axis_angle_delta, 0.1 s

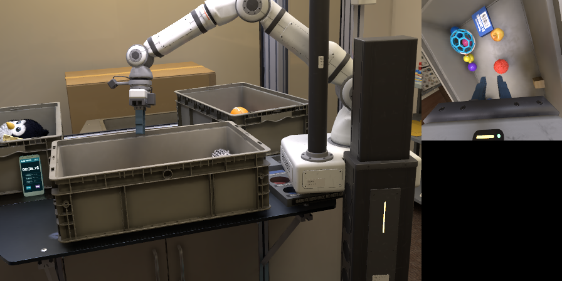R 71 658 236, -28 5 -96, 96 -6 -29, 25. Base. Camera -1403 472 626, 96 -2 -28, -3 -100 -5

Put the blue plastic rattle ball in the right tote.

position: -4.5 3.5 -1.2; rotation: 0.05 0.33 -0.94 4.8
base: 0.0 0.0 0.0
